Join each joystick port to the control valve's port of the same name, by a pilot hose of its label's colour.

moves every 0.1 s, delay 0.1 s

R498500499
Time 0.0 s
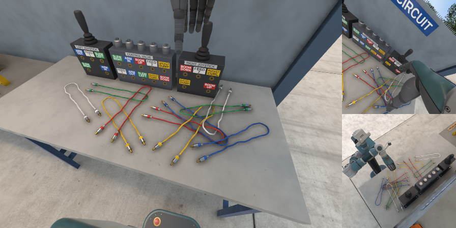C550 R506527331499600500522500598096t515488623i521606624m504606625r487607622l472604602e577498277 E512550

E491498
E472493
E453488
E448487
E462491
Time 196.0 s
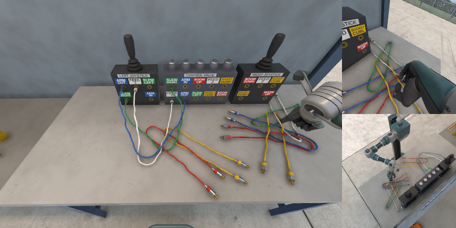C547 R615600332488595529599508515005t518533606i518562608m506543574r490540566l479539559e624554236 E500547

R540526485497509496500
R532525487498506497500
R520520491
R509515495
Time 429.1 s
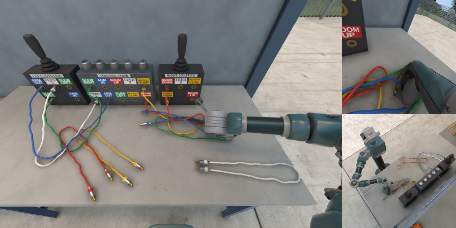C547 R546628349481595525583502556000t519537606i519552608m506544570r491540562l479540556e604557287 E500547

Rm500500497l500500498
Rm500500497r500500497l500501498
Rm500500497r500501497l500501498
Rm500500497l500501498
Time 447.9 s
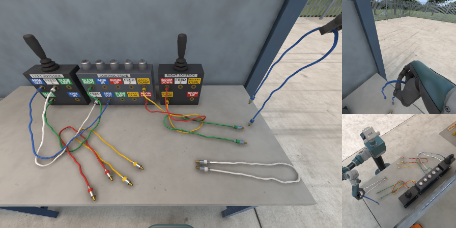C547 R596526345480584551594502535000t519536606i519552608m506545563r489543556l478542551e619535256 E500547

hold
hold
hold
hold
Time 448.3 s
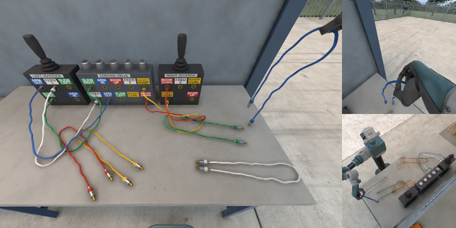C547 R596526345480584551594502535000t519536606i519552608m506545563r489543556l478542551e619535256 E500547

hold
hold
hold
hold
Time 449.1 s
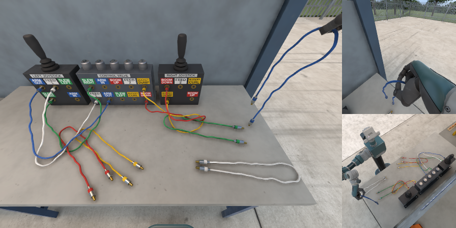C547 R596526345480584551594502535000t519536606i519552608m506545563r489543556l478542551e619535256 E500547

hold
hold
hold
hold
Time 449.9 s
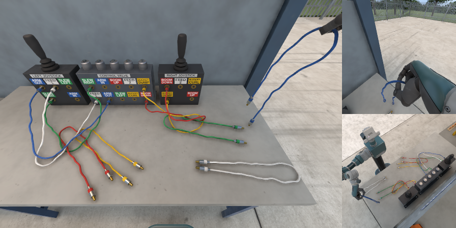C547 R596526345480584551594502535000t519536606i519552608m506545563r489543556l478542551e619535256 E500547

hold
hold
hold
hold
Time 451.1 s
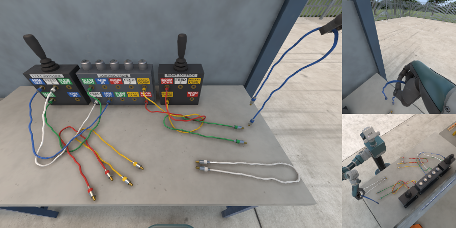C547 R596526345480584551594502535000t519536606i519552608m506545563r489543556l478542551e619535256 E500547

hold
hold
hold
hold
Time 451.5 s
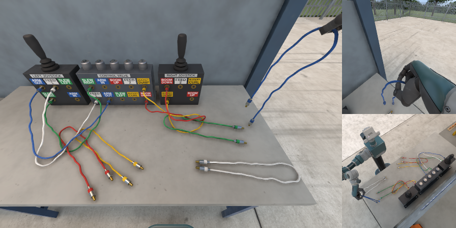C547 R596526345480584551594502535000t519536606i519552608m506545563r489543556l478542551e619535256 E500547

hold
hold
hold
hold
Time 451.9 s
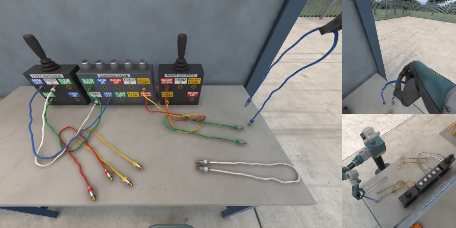C547 R596526345480584551594502535000t519536606i519552608m506545563r489543556l478542551e619535256 E500547

hold
hold
hold
hold
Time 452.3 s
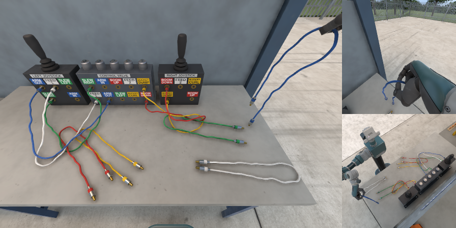C547 R596526345480584551594502535000t519536606i519552608m506545563r489543556l478542551e619535256 E500547

hold
hold
hold
hold
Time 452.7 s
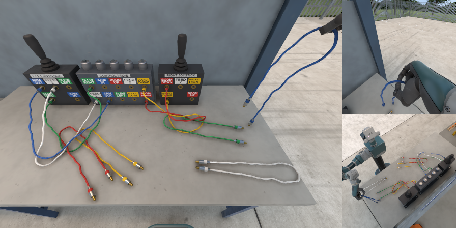C547 R596526345480584551594502535000t519536606i519552608m506545563r489543556l478542551e619535256 E500547

hold
hold
hold
hold
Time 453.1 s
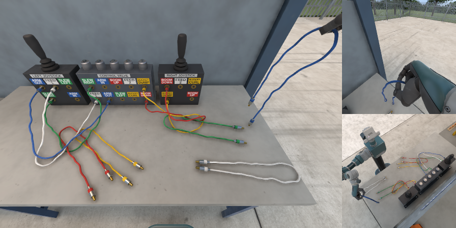C547 R596526345480584551594502535000t519536606i519552608m506545563r489543556l478542551e619535256 E500547

hold
hold
hold
R498497498
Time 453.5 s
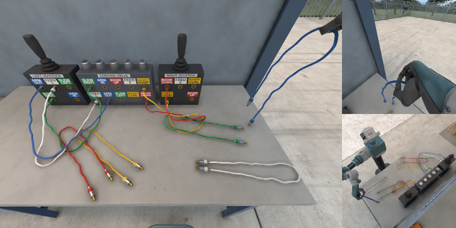C547 R596526345480584551594502535000t519536606i519552608m506545563r489543556l478542551e619535256 E500547

R498494498501499501500
R497489497502499501500
R496486496502499501500
R494482495503498501500
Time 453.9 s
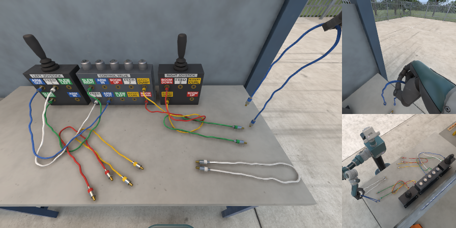C547 R596523344479583552593502536000t519536606i519552608m506545563r489543556l478542551e619535256 E500547

R491479494504497501500
R486478490504496501500e499493497
R480481487504496502500
R474488485505495502500
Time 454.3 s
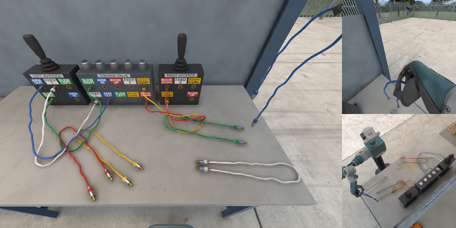C547 R591515341475580555592502540000t519536606i519552608m506545563r489543556l478542551e618532256 E500547

R471494485504495502500
R470498485503496502500
R469498485503496502500
R469498485503496501500
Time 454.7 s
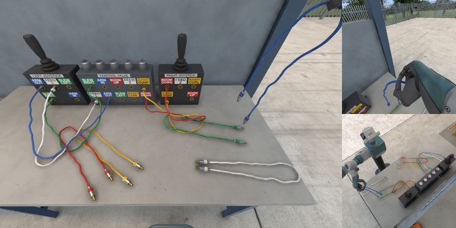C547 R580513336469576557589502546000t519536606i519552608m506545563r489543556l478542551e618531256 E500547

R469498484502496501500
R469498485502497501500
R469499486502497501500
R472499487502497501500e498493500
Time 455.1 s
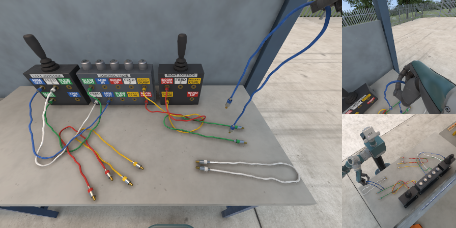C547 R567512330465573559587501550000t519536606i519552608m506545563r489543556l478542551e617529257 E500547

R476499488501497501500
R482499491
R488500494500498501500
hold
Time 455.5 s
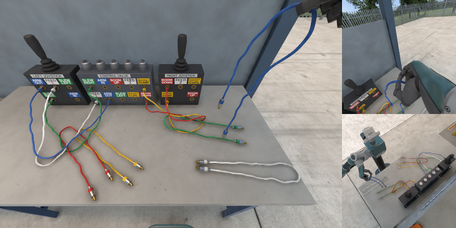C547 R558512326463572558585501553000t519536606i519552608m506545563r489543556l478542551e616526258 E500547

hold
R499499498
hold
hold
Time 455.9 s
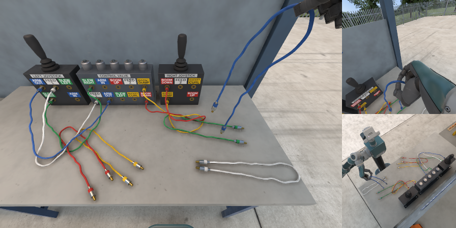C547 R558512326461572558584502554000t519536606i519552608m506545563r489543556l478542551e616526258 E500547

R498499499
B500501500
B500505500
B500513500
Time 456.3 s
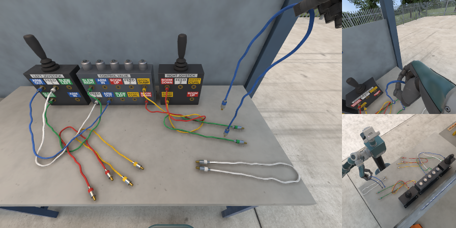C547 R557512326461572558584502554000t519536606i519552608m506545563r489543556l478542551e615526258 E500547

B500523500
B500533500
B500543500
B500551500
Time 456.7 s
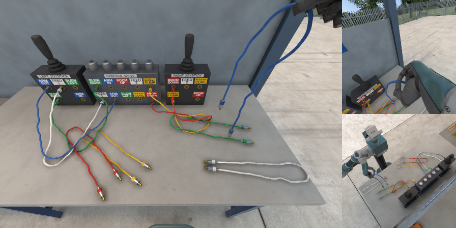C547 R557512326461572558584502554000t519536606i519552608m506545563r489543556l478542551e616525259 E500547

B500558500
B500563500
B500567500
B500569500
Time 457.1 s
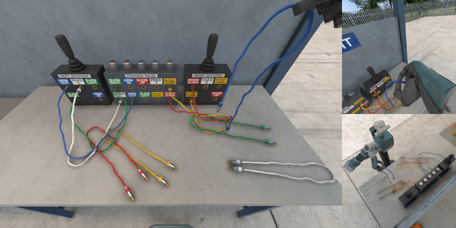C547 R557512326461572558584502554000t519536606i519552608m506545563r489543556l478542551e618525259 E500547

B500570500
B500570499
B500569499
B500566500
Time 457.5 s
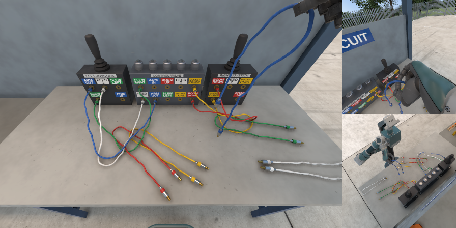C547 R557512326462572558584502554000t519536606i519552608m506545563r489543556l478542551e619526258 E500547

B500561500
B500555500
B500548500
B500539500
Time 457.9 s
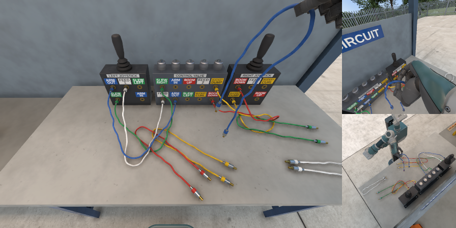C547 R558512326462572558584502554000t519536606i519552608m506545563r489543556l478542551e619526258 E500547

B500530500
B500520500
B500511500
hold
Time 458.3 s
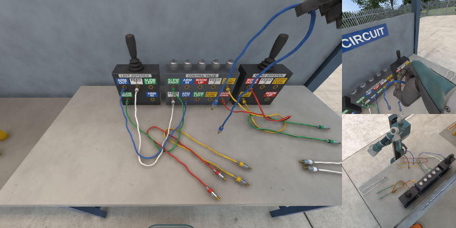C547 R558512326462572558584502554000t519536606i519552608m506545563r489543556l478542551e617526258 E500547

hold
hold
hold
hold
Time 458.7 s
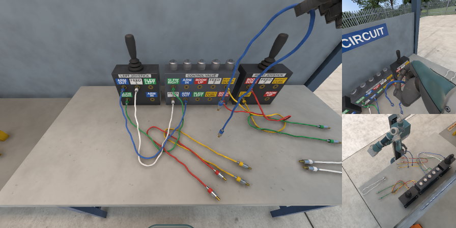C547 R558512326461572558584502554000t519536606i519552608m506545563r489543556l478542551e615526258 E500547

hold
hold
hold
hold
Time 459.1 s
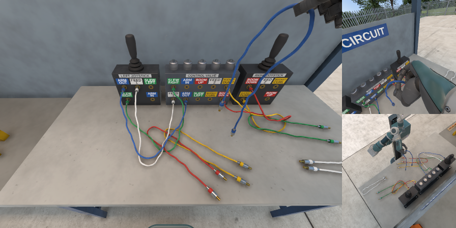C547 R557512326462572558584502554000t519536606i519552608m506545563r489543556l478542551e616526258 E500547

hold
hold
hold
hold
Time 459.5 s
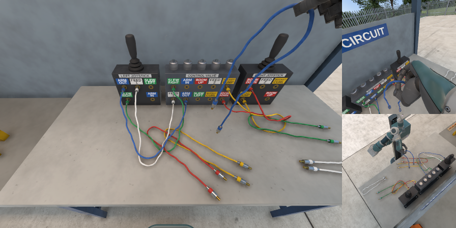C547 R557512326462572558584502554000t519536606i519552608m506545563r489543556l478542551e616526258 E500547

hold
hold
hold
hold
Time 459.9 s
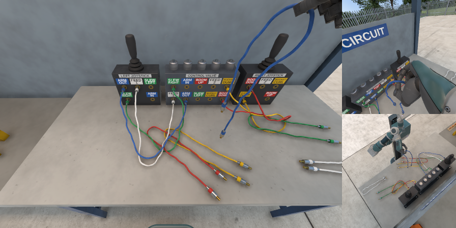C547 R557512326462572558584502554000t519536606i519552608m506545563r489543556l478542551e615526258 E500547

hold
hold
hold
hold
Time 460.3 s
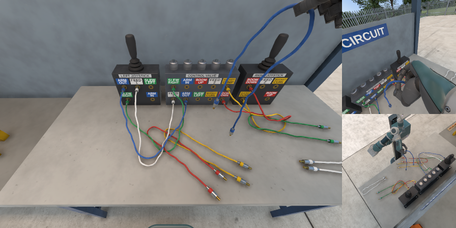C547 R557512326462572558584502554000t519536606i519552608m506545563r489543556l478542551e615526258 E500547

hold
hold
hold
hold
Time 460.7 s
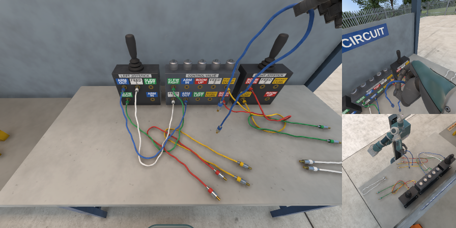C547 R557512326462572558584502554000t519536606i519552608m506545563r489543556l478542551e615526258 E500547

hold
hold
hold
hold
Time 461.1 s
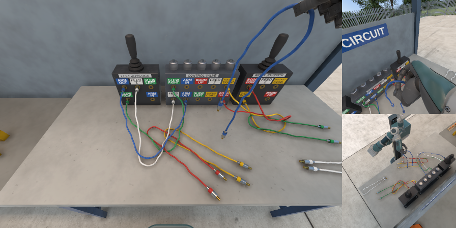C547 R557512326462572558584502554000t519536606i519552608m506545563r489543556l478542551e615526258 E500547

hold
hold
hold
hold
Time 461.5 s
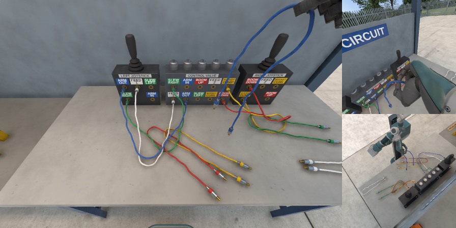C547 R557512326462572558584502554000t519536606i519552608m506545563r489543556l478542551e615526258 E500547

hold
hold
hold
hold
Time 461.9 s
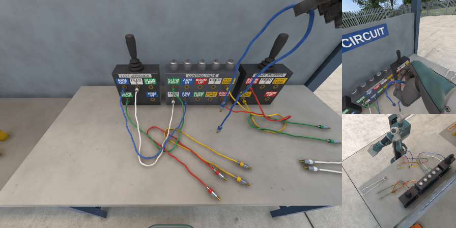C547 R557512326462572558584502554000t519536606i519552608m506545563r489543556l478542551e615526258 E500547

hold
hold
hold
hold
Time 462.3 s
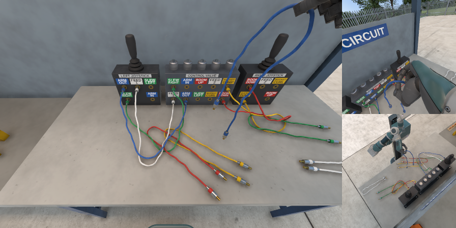C547 R557512326462572558584502554000t519536606i519552608m506545563r489543556l478542551e615526258 E500547

hold
hold
hold
hold
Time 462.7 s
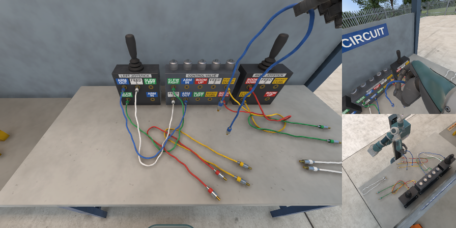C547 R557512326462572558584502554000t519536606i519552608m506545563r489543556l478542551e615526258 E500547

hold
hold
hold
hold
